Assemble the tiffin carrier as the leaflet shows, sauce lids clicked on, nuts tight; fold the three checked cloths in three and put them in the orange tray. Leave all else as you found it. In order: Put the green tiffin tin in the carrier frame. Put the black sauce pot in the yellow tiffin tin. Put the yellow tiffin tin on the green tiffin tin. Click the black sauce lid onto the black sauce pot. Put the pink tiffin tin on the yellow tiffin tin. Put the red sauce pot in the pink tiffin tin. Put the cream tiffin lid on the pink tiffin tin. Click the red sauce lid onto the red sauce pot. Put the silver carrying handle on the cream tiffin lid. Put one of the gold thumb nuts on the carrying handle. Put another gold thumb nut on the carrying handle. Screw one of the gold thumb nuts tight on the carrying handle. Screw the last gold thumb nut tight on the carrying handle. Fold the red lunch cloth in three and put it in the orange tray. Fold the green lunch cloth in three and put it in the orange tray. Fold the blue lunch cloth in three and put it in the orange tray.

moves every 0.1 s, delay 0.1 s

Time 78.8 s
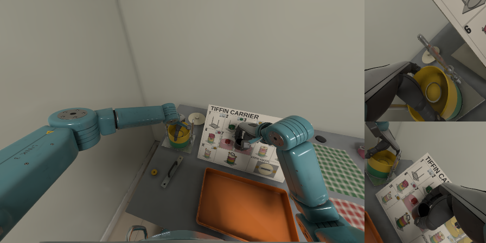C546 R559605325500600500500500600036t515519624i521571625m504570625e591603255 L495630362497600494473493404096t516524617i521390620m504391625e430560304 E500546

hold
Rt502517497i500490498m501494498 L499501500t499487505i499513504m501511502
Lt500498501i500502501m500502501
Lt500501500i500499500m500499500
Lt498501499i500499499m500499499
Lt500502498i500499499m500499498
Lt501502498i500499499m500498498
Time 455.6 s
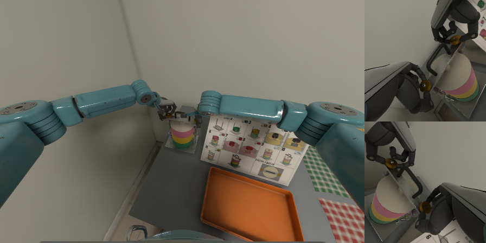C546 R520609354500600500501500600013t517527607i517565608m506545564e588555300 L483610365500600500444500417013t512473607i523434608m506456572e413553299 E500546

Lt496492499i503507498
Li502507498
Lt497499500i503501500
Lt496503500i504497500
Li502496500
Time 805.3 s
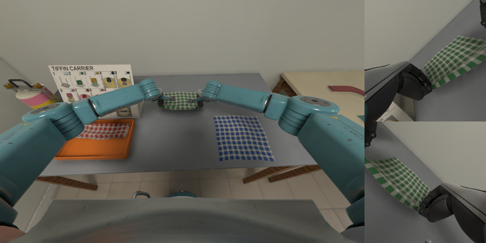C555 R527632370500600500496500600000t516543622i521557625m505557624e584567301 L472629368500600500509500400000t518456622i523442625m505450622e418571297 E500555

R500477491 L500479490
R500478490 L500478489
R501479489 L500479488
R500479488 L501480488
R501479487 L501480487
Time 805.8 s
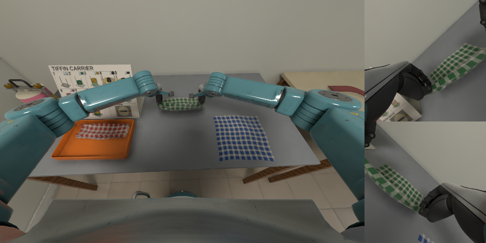C555 R527620365500600500496500600000t516543622i521557625m505557624e590562301 L472617363500600500509500400000t518456622i523442625m505450622e413567297 E500555

R500480486e510488499 L501480487
R501480485 L501480486
R500480486 L500481486e493489501
R500480486 L500481486
R500480486 L501480487
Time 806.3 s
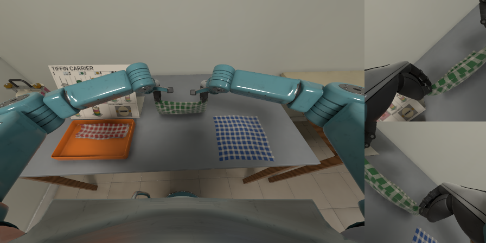C555 R527609358499600500496500600000t516543622i521557625m505557624e595557301 L472607355500600500509500400000t518456622i523442625m505450622e409563297 E500555

R501480486 L501479487
R501480486 L500480487
R500479486 L500480488501500500500
R500479487501500500500 L501479489503501500500
R500478489504500500500 L501478490505501500500
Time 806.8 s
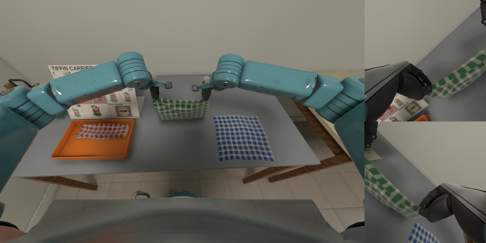C555 R528598350499600500496500600000t516543622i521557625m505557624e598553300 L473596349500600502509502400000t518456622i523442625m505450622e407559297 E500555

R500477489507501500500e506489498 L500478491507502501500
R500478491508501500500e505489499 L500479492508502501500
R500478493509501500500 L500480493509502500500
R500480493509501500500 L500482494508502500500
R500479494509501500500 L500481495508502501500
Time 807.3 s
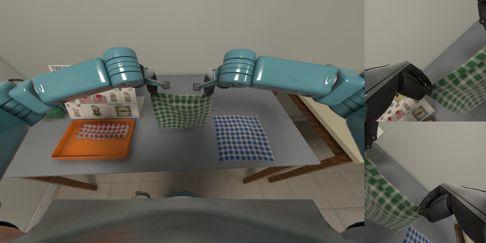C555 R528585346499599516498484599000t516543622i521557625m505557624e601547299 L473583345500599517505517402000t518456622i523442625m505450622e404555296 E500555

R500479494508500499500 L500480494508502501500e496491499
R500480494508500499500 L500481494509502500500t501477488e494491498
R500481494508501500500 L500483495508502500500
R500484495507501500500 L500486496506502501500
R500488497505500500500 L501489497505501500500
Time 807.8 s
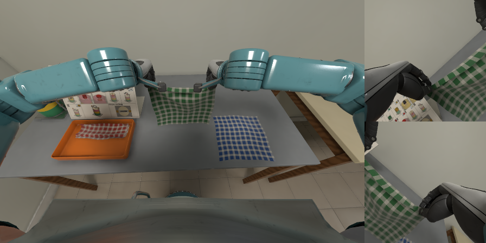C555 R528576343500596529499471596000t516543622i521557625m505557624e602545299 L473575343500595530502530405000t518456622i523442625m505450622e402552295 E500555

R500492498504500500500 L500492497503501500500
R500496499 L500496498502500500500
L500499500
R500500500
hold
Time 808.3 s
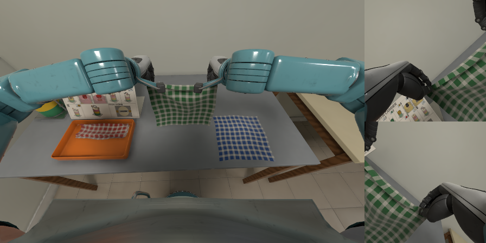C555 R528573343500594534499466594000t516543622i521557625m505557624e602543299 L473572342500594534501534406000t518456622i523442625m505450622e401551295 E500555

hold
hold
hold
hold
hold
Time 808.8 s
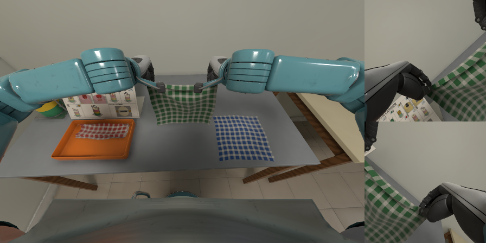C555 R528573343500594534499466594000t516543622i521557625m505557624e602543299 L473572342500594534501534406000t518456622i523442625m505450622e401551295 E500555

hold
hold
hold
hold
hold
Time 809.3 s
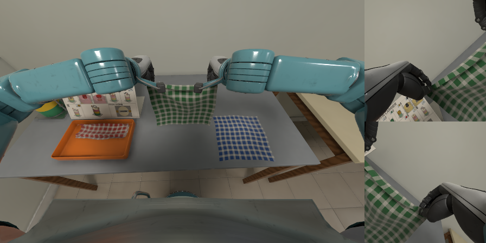C555 R528573342500594534499466594000t516543622i521557625m505557624e602543299 L473572342500594534501534406000t518456622i523442625m505450622e401551295 E500555

hold
hold
B499504500
B496512500
B494521500
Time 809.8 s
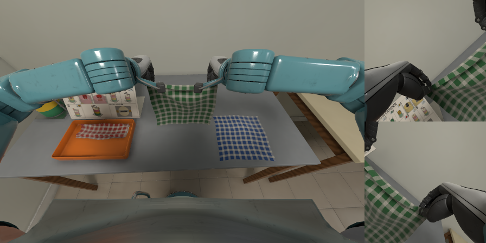C555 R527573342499594533499467594000t516543622i521557625m505557624e601543299 L472572342499594534501534406000t518456622i523442625m505450622e401551295 E500555

B491529500
B489537500
B487544500
B485550501
B484555501
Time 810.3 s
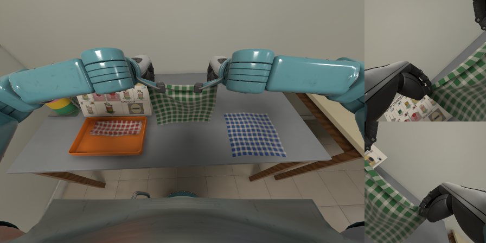C554 R521568342500594534499466594000t516543622i521557625m505557624e594539298 L466567342500594534501534406000t518456622i523442625m505450622e394546296 E500555

B483559500
B481562500
B480564500
B481565501
B481566501
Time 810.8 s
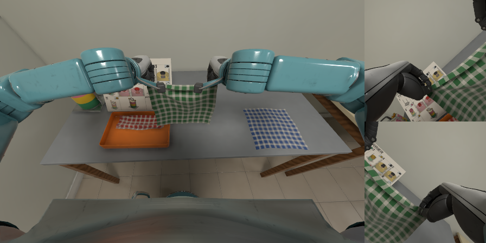C556 R518571337500594534499466594000t516543622i521557625m505557624e592542293 L463571337500594534501534406000t518456622i523442625m505450622e392549291 E500555

B481565500
B481562500
B482558500
B484554501
B486549501
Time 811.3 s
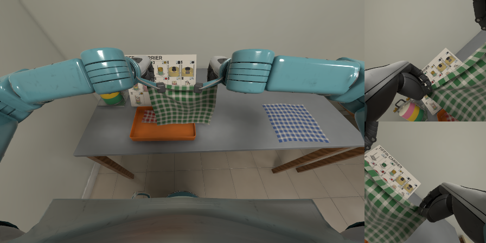C554 R519566340500594534499466594000t516543622i521557625m505557624e596537297 L464565340500594534501534406000t518456622i523442625m505450622e396544294 E500555

B488542500
B489535500
B491528500
B494520500
B497512500
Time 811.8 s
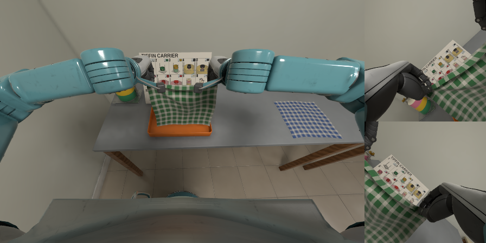C555 R525569340500594534499466594000t516543622i521557625m505557624e598540296 L470569340500594534501534406000t518456622i523442625m505450622e398547294 E500555

hold
hold
hold
hold
hold
